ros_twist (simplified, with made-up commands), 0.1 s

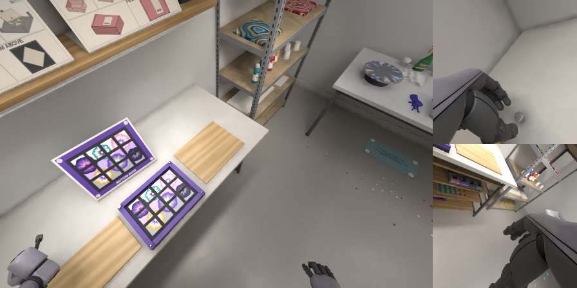R 213 -318 182, 0 -16 -99, 98 18 -3, 96, tips 15 -12 123, 26 105 124, 5 106 125, -16 106 122, -40 102 103. L 50 728 55, 1 5 -100, 50 -86 -4, 32, tips 15 -23 125, 22 -70 126, 5 -70 125, -11 -40 66, -27 -38 59. Base. Camera 228 14 956, 52 11 -85, 21 -98 0

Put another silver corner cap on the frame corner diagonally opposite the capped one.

right_twist: {linear: {x: 0.000, y: 0.000, z: 0.000}, angular: {x: 0.00, y: 0.00, z: 0.00}}
right_gripper: {position: 0.096}
right_thumb: {thumb_x: 0.000, thumb_y: 0.000, thumb_z: 0.000}
right_index: {index_x: 0.000, index_y: 0.000, index_z: 0.000}
right_middle: {middle_x: 0.000, middle_y: 0.000, middle_z: 0.000}
right_ring: {ring_x: 0.000, ring_y: 0.000, ring_z: 0.000}
right_little: {little_x: 0.000, little_y: 0.000, little_z: 0.000}
left_twist: {linear: {x: 0.005, y: 0.021, z: -0.085}, angular: {x: 0.00, y: 0.00, z: 0.04}}
left_gripper: {position: 0.032}
left_thumb: {thumb_x: 0.000, thumb_y: 0.000, thumb_z: 0.000}
left_index: {index_x: 0.000, index_y: 0.000, index_z: 0.000}
left_middle: {middle_x: 0.000, middle_y: 0.000, middle_z: 0.000}
left_ring: {ring_x: 0.000, ring_y: 0.000, ring_z: 0.000}
left_little: {little_x: 0.000, little_y: 0.000, little_z: 0.000}
cmd_vel: {linear: {x: 0.000, y: 0.000}, angular: {z: 0.00}}
